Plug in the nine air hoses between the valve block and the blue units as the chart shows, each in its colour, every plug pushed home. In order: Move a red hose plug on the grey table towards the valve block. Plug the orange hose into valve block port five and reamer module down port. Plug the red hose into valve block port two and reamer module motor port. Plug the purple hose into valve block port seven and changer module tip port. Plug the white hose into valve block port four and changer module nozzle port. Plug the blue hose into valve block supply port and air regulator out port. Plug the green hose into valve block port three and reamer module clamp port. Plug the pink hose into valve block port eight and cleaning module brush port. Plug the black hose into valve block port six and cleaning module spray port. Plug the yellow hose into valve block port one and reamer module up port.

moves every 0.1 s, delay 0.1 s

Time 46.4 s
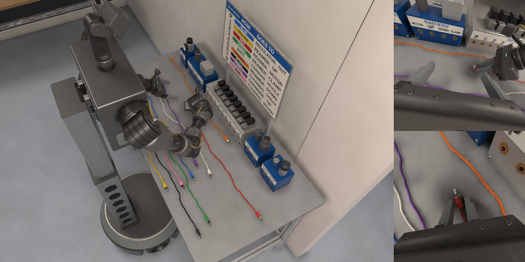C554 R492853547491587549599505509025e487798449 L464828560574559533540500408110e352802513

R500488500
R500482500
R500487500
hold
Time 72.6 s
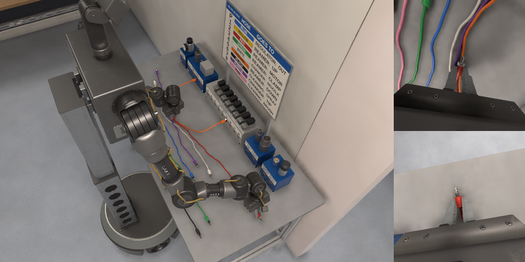C554 R569854391517594472414500449013e484791390 L464850530492599509580500560013e396798546

L518495512
L519499513
L516503512
L512506509
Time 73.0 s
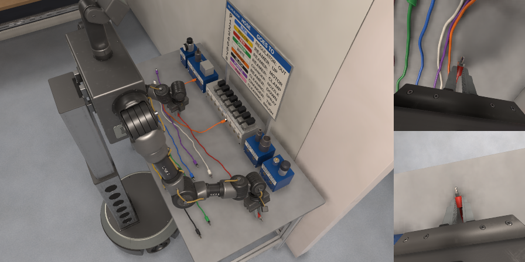C554 R569854391517594472414500449013e484791390 L472849536492599509580501560013e402798545

L509508506
L505508504
L503506503500500500514
L501503501500500500508
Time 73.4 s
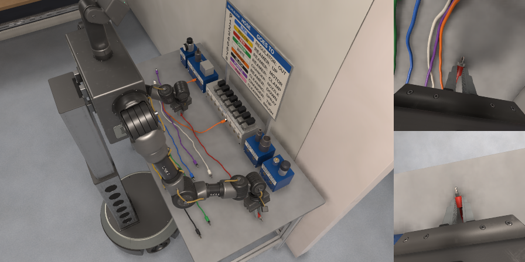C554 R569854391517594472414500449013e484791390 L474852538492599509580501560013e404798543

hold
hold
hold
L501502499502500501500
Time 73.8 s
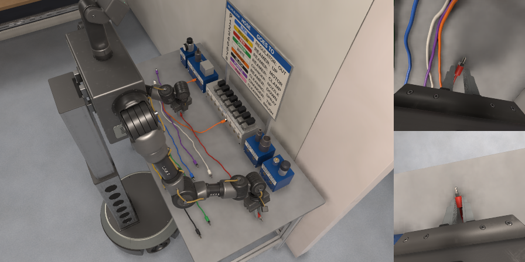C554 R569854391517594472414500449013e484791390 L474852538492599509580501560021e404798543

L501503499505500503500
L501504499507500505500
L500505500508500506500
L500505500508500506500
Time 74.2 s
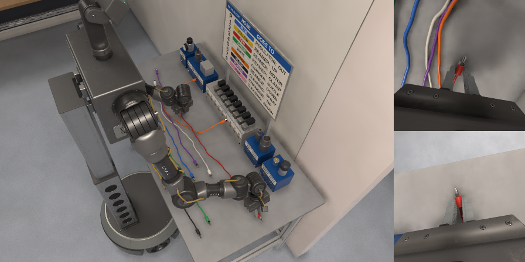C554 R569854391517594472414500449013e484791390 L475854537486597518580500560021e409797546

L500503500506500504500
L500501500503500502500
L500501500501500501479
hold
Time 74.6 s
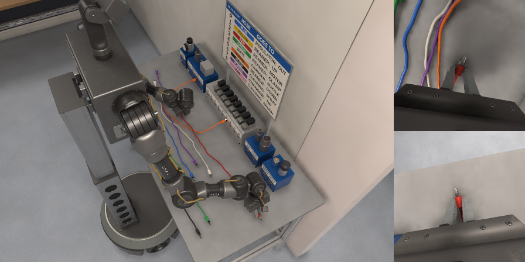C554 R569854391517594472414500449013e484791390 L475854537482596524580500560021e412795548

hold
hold
hold
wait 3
R499492502500499500500 L500492502499501500500
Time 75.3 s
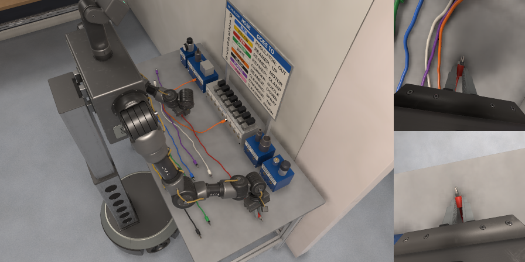C554 R569854391517594472414500449013e484791390 L475854537482595524580500560014e413795548

R498482505501497500500 L499483504498503500500
R494472513501495499500 L495473512498506499500
R489469522501494499500 L491470521497508499500
R483472536501494499500 L486473535497509500500
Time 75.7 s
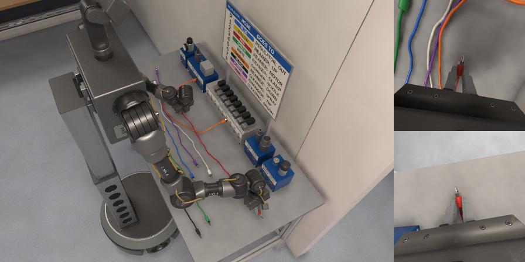C554 R567847394519595474417502445013e480792391 L474847540484596523584501555014e409795554

R478480547501494499500 L482480546497509501500
R476488554501494499500 L480489553498509501500
R476494555501494499500 L480494555498508500500
R476497555502494499500 L479496556498507500500
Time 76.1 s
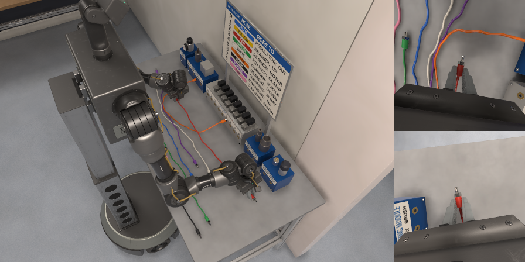C554 R558839413523594477422504438013e475794394 L467840559487597520590503544014e397794561

R475497554502495499500 L480496555498507500500
R475497556502495500500 L480497556499507501500
R476497555501495500500e503501514 L480497555499507501500
R476497556501495500500 L480497555499506501500
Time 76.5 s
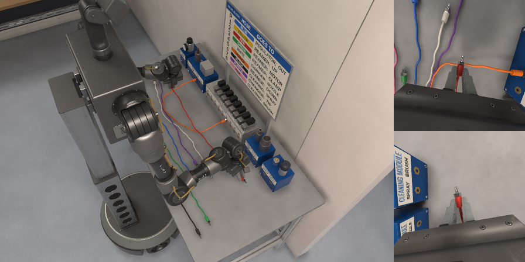C554 R548838435526595480427506432013e475795397 L458838581488598518594505535014e389794562

R475497556501495499500 L480497555499506500500
R475497555502495499500 L480496554499506500500
R475498555502495500500 L480496555499506501500
R475497556502495500500 L480496556499506501500
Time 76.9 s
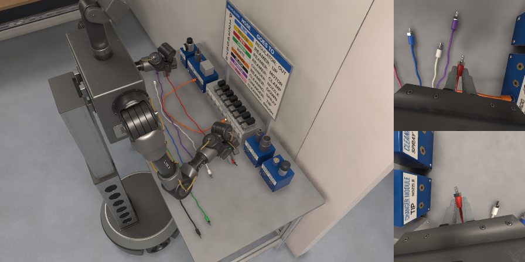C554 R538836457529594484432508427013e479795404 L450837603490598516596506526014e389794561

R476497556501494500500 L481497555499507501500
R476497555502491499500 L483497552498511501500
R476497553503488499500 L485497548497515502500
R478498548504486499500 L491497536497518502500
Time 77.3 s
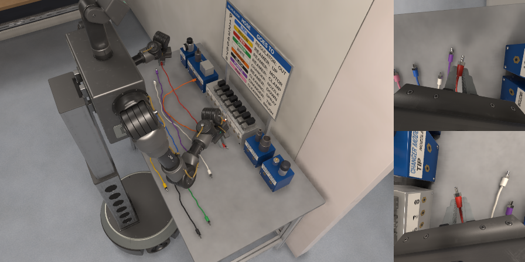C554 R529835477530594487438509422013e482794413 L442836623490598515598507516014e393793563

R481499543504484499500 L497498523497519502500
R484500537504483499500 L503499512498520502500
R486500535504483499500 L506499504498520502500
R487500532503483499500 L509500498499520501500
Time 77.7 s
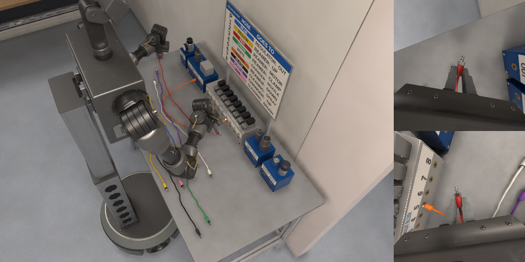C554 R521835495534594499457514411013e483794421 L440835634491599513599510490014e399792566

R487501531503482499500 L512501493500521500500
R488501528503482500500 L514501489500521499500
R489501526503482500500 L515501486501520499500
R489501526503482500500 L517501482501520498500
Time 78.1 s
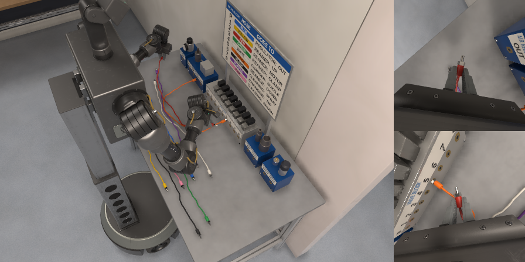C554 R516835508534594511480518404013e483793426 L445835632495599514592510461014e401793564

R490501526503481499500 L518502480502520497500
R490502527503481499500 L520502479502520495500
R489502528502482500500 L520502478502519495500
R489503530502482500500e501496518 L523502476502519494500
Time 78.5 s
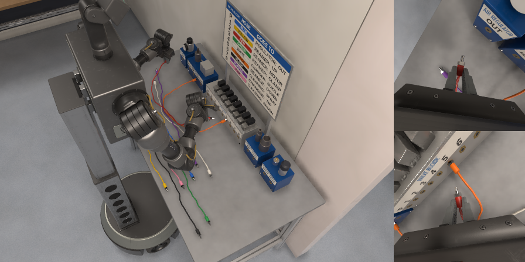C554 R511836520529593524509522403013e481793432 L453836623505598517575507435014e403796553

R490503531502482500500e505494520 L525503476502519493500
R493505533502482499500e508492522 L529506477501518492500
R496508535502483500500e509490524 L532509479501516493500
R504511531501487500500 L532511487501512494500
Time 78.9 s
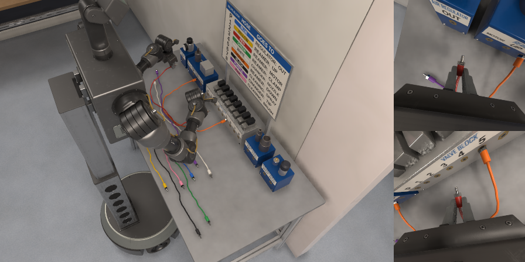C554 R507838533523592533533524409013e484789441 L464838614519597516557503418014e409797542

R511513525501491500500 L529513495501509496500
R513512517501494500500 L522512502500506497500
R512509510 L515510504
R507504503 L507505503500501499500
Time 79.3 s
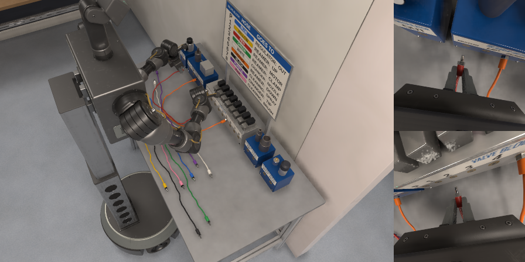C554 R511843542519591536544525414013e489785448 L474843612526596514546500411014e415796542

R503501500
hold
hold
hold
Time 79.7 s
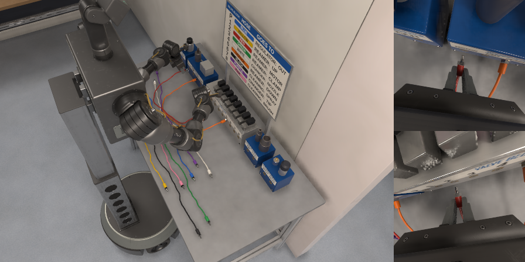C554 R513844543519591536544525414013e489785448 L476844613526595514546500411014e415796543

R501500500 L501500500
R503499501 L503500501
R505498502 L505500501
R506498502500499500500 L506500502
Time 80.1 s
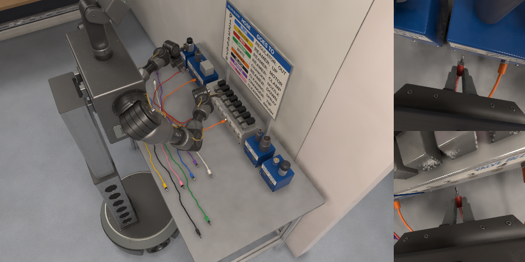C554 R513843543519591536544525414013e489784449 L476844613526595514546500411014e416795543

R506500503 L505500502
R505500503 L505500503
R505499503 L506499503
R505499502 L506499503
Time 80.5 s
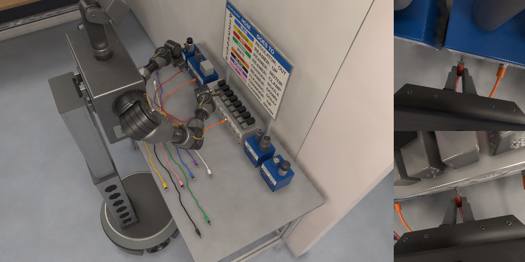C554 R516843544518591536545525414013e490783451 L479844614526595514546500411014e417795545

R507499503 L506499502
R508499503 L507500503
R508499503 L508500503
R508499504 L508500503
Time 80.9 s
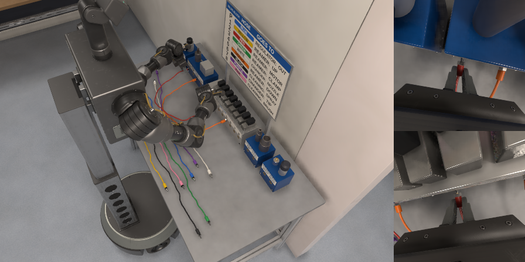C554 R517843545518592536545525414013e491782452 L480844615526596514546500411014e418794547

R510499504 L510500504
R511499505 L512500505
R513499506 L514500506
R514499506 L515500507
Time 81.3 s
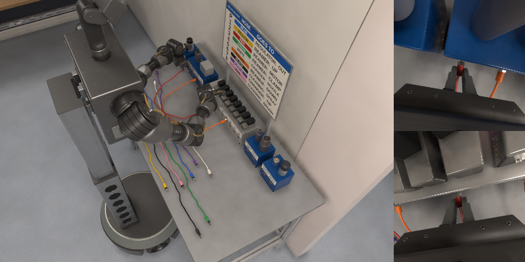C554 R518843546517592536545525414013e492780454 L480844615525596513547500411014e419794549

R513499506 L516500507
hold
hold
L514500506
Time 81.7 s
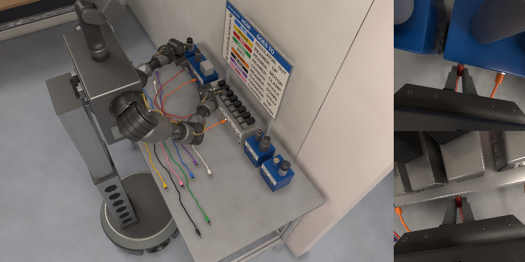C554 R518843546517592535545525414013e492780455 L481844616524596513547500412014e419793550

hold
hold
R510499504 L510500504
R504499502 L504500501
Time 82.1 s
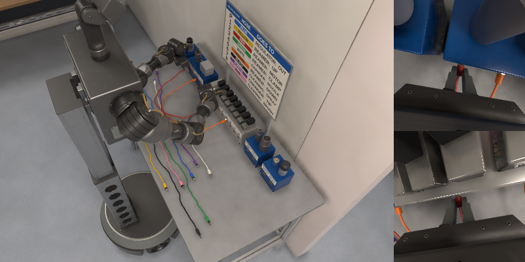C554 R518843546517592535545525414013e492780454 L481844616525596513547500412014e419793549

R500499499 L500500499
R498499498 L498500497
R498499497 L498499497
R498499497
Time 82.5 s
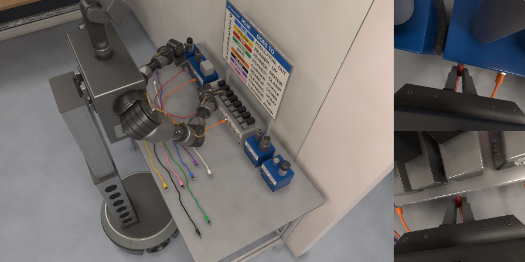C554 R518844546518591537545525414013e491782452 L481844616526595515546501411014e418794547

L498499497
R497499497
L497499497
R499499499 L499498499500500500500 B500500500
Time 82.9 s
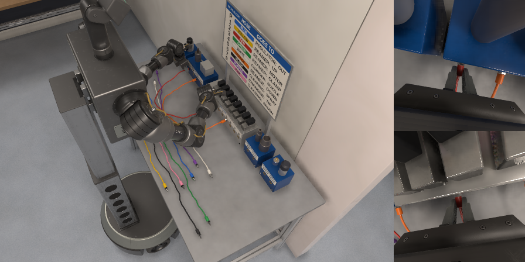C554 R518844546519591537545525414013e491782452 L481844616527595515546501411014e418794547

hold
hold
hold
R500499499 L500499499
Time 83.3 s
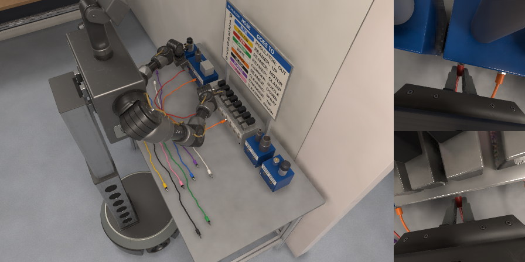C554 R518844546518591536544525414013e491782452 L481844616527595515546501411014e418794547

hold
hold
hold
R500500500500500500514 L499499500500500500514
R500500500500500500509 L499499500500500500509
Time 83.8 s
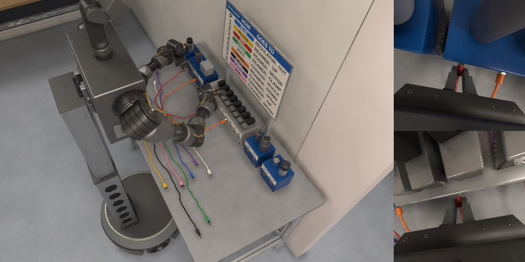C554 R518844546518591536545525414013e491782452 L481844616527595515546501411014e418794547

hold
hold
hold
hold
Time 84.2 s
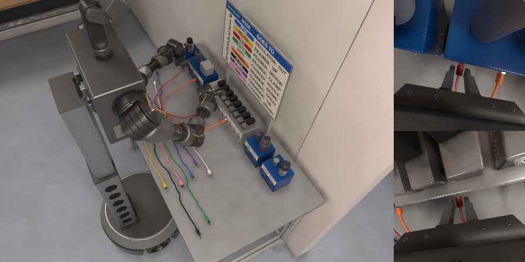C554 R518844546518591536545525414022e491782453 L481844616527595515546501411023e418794547

R499499499 L500500499
R497493496 L497494497
R493485491500501500500 L493487495499500501500
R487479487499506500500 L490482494499496502500
R482479484498511501500 L488481493499492503500
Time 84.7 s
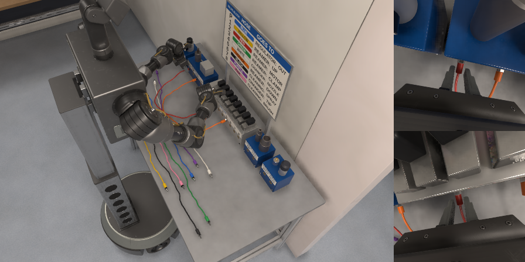C554 R517840544519591536543525414022e489784449 L479841615526596514547500412023e417795546

R477484480497516502500 L485484492499487504500
R475491476497519503500 L482488492498484504500
R479498470497520503500 L479494493498482504500
R485501465498520503503 L478497495498482504503
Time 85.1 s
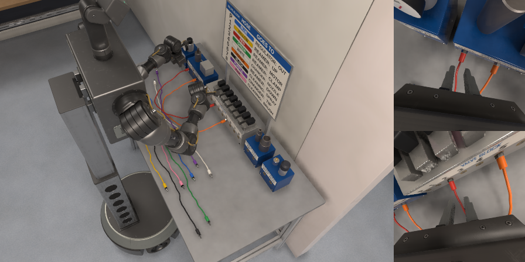C554 R509834536523593529525523406022e482789446 L474835612519597516560502420023e412796547

R490503462498521503500 L477500499498482504500
R492503462498521503500 L476501502498482503500
R493503462499521503500 L477502505498481502500
R493503462499520502500 L477503507498481501500
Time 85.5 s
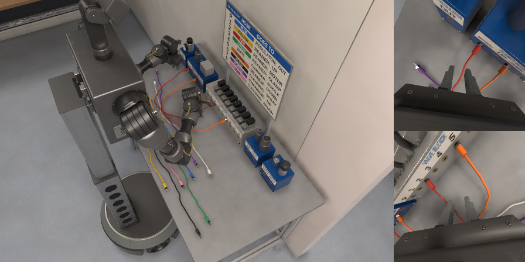C554 R504835522526595520496521402025e477793436 L465834611510598518578503438026e403797550

R494504462499520502500 L478504509498481500500
R494504462499521502500 L478504509499481500500
R494504463500521501500 L479504508500481499500
R494503463500521500500 L479504508501482499500
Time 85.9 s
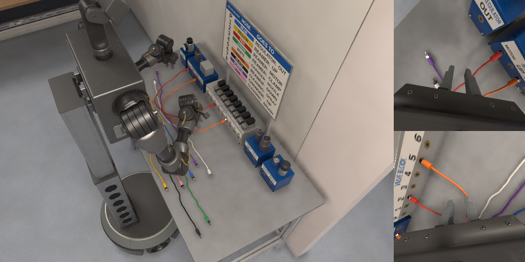C554 R501836504528596511465520409025e475796421 L455836615504598517593503464026e397797553

R494503463500520500500e501501474 L479503509501482498500
R494503464500520500500e500500475 L480504509502482498500
R494503464500521499500e502499475 L480504508503481497500
R494503464499521499500e505498475 L481504508504481497500
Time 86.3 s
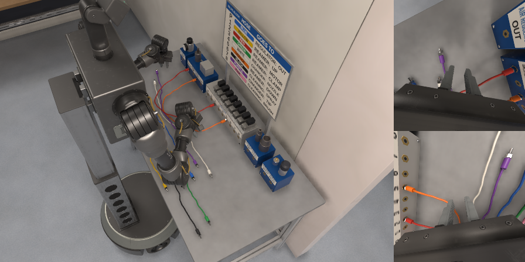C554 R499837489530595503440521423025e476796410 L446838618502598520599500490026e392797553

R494503464499521499500e505497476 L481505508504482498500
R494504464499520499500e504496476 L481505508505482498500
R494505466499519498500e503496478 L482505507505484498500
R495505469499518498500e503496480 L484504507505485498500
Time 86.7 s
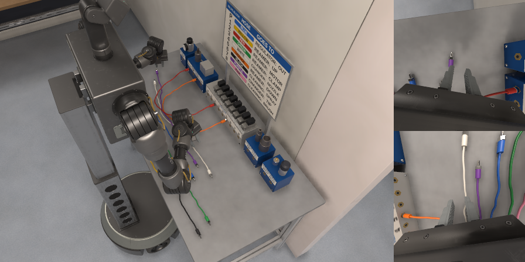C554 R497839475531595493421522443025e478795400 L438840621499596526599497515026e385796553

R496505473499516499500 L487504506504487499500
R497505478499513499500 L490504504503489499500
R497505482499510499500 L491504504502492499500
R497504486499507499500 L492503504502495500500
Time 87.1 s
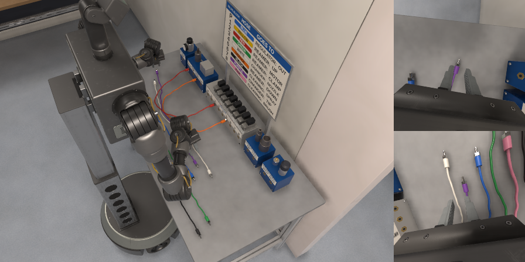C554 R495841464531594486411523461025e479793394 L433842623496595531594494532026e381796554

R498502490 L494502502501497500500
hold
hold
hold
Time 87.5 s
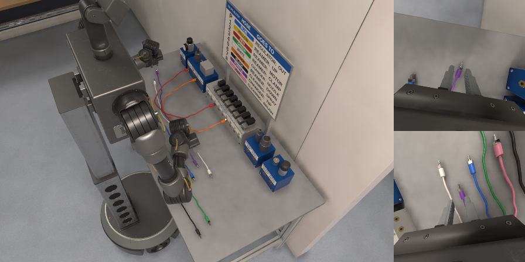C554 R494842461531594484409523465025e479793392 L431842624495595532593493536026e381796554

R501504500499499503500 L502503499500502501500
R501509499498497506500 L503508497499504502500
R501514497496496509500 L505513494499506503500
R501516496495494511500 L506516493499507504500
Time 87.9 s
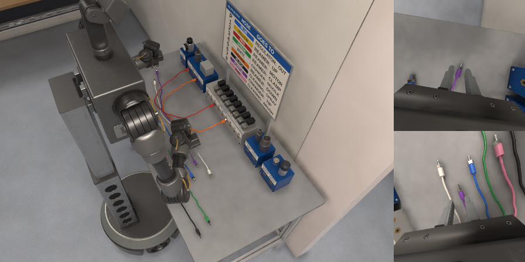C554 R495844461526595482409517462025e474795393 L432844623494595531595495532026e382796554

R501517497495494512500 L505517494499507504500
R501516497495495510500 L504517495499506503500
R501515497497497506500 L503514497
R501513498 L502512498
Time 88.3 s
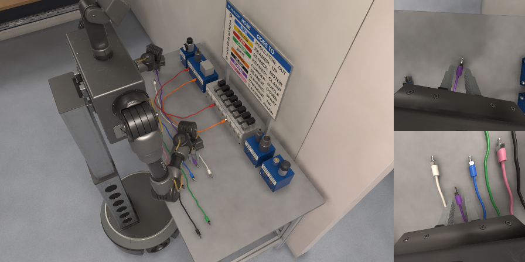C554 R495851460513596477411501455025e466797398 L434851621492595531597500524026e384796552

R501510498500499501500 L501509498
R501507499 L500506499
L500503500
hold
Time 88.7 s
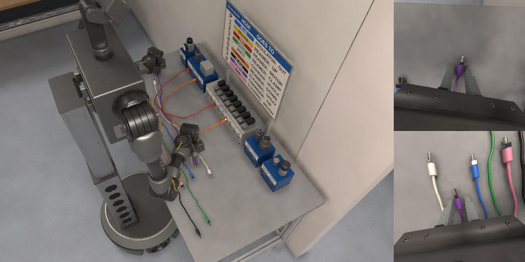C554 R495854459511597477411499454025e465797398 L434855621493595531597500524026e385797551

hold
R500501500500500500474 L500500500500500500474
hold
hold
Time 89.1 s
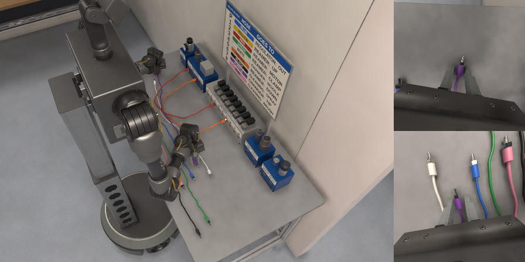C554 R496854459512597477411500454014e465797398 L434855621492595531597500524022e385797551

hold
hold
hold
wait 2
R498493498 L499492498500501500500
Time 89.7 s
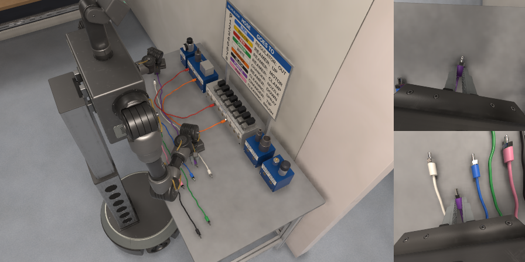C554 R496854459512597477411500454013e465797398 L434855621493595531597500524014e385797551

R497484496499499500500 L497483494500502499500
R496476491499498500500 L489475486499503498500
R494475485499497500500 L480474478499503498500
R490479478499497499500 L470478469499503497500
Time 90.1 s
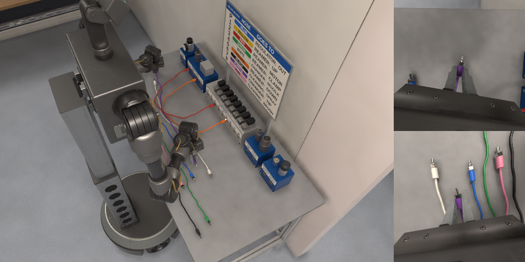C554 R494846456512596476412499452013e465797394 L431846616496595530598498520014e376796549

R488484472499496499500 L464484461499503497500
R488490469499497500500 L462490456499503498500
R490493465499497500500 L464493454499502499500
R496494461498497500500 L471495450499502498500
